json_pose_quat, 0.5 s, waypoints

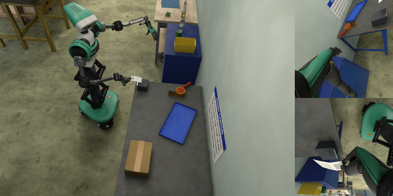R 475 -166 963, 65 74 -17, -27 1 -96, 0, tips 14 43 123, 17 51 125, 6 45 63, -10 42 56, -22 42 51. L 614 448 1073, 6 3 -100, -71 70 -2, 96, tips 15 27 114, 21 -121 114, 4 -121 116, -13 -122 112, -28 -117 92. Base. Camera 788 -1672 2457, -6 65 -76, 99 12 3
{"right": {"position": [0.475, -0.166, 0.963], "rotation": [0.622, -0.683, 0.346, -0.163], "gripper": 0.000, "thumb": [0.014, 0.043, 0.123], "index": [0.017, 0.051, 0.125], "middle": [0.006, 0.045, 0.063], "ring": [-0.010, 0.042, 0.056], "little": [-0.022, 0.042, 0.051]}, "left": {"position": [0.614, 0.448, 1.073], "rotation": [0.035, -0.387, 0.922, 0.003], "gripper": 0.096, "thumb": [0.015, 0.027, 0.114], "index": [0.021, -0.121, 0.114], "middle": [0.004, -0.121, 0.116], "ring": [-0.013, -0.122, 0.112], "little": [-0.028, -0.117, 0.092]}, "base": [0.000, 0.000, 0.000]}

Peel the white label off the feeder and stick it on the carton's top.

{"right": {"position": [0.444, -0.228, 1.007], "rotation": [0.574, -0.699, 0.424, -0.045], "thumb": [0.023, 0.080, 0.100], "index": [0.026, 0.013, 0.098], "middle": [0.006, 0.045, 0.062], "ring": [-0.010, 0.043, 0.056]}, "left": {"index": [0.021, -0.120, 0.114], "middle": [0.004, -0.122, 0.116], "little": [-0.028, -0.119, 0.091]}}
